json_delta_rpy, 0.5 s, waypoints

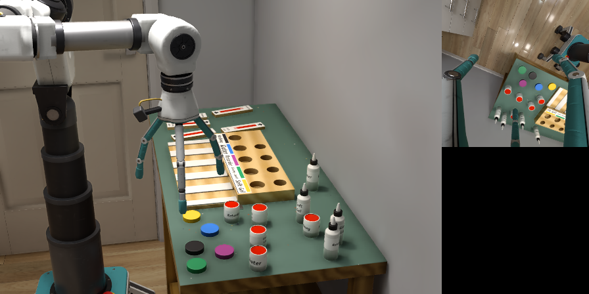R 330 -557 254, 0 0 -100, 0 100 0, 175, tips 0 -96 200, 83 48 200, -83 48 200. Base. Camera 316 -1632 842, 8 90 -43, 100 -9 -1

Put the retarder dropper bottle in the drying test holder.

{"arm": {"position": {"x": 0.0, "y": -0.2, "z": -117.2}, "rotation": {"roll": 0.0, "pitch": -0.1, "yaw": 0.0}}}
